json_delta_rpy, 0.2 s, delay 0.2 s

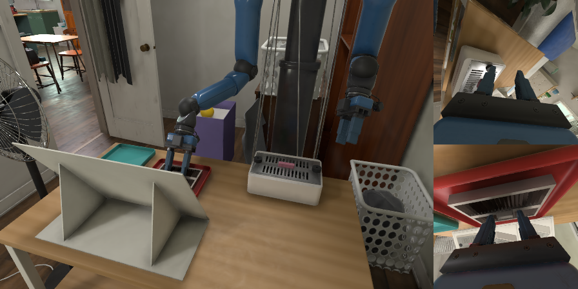R 481 -345 41, 64 0 -77, 0 100 0, 48. L 361 168 180, 58 -10 -81, 78 38 51, 43. Base. Camera 1150 4 562, -83 -25 -49, -29 96 0

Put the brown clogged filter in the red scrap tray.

{"right": {"position": {"x": -1.9, "y": 0.6, "z": 14.7}, "grip": 0.60}}
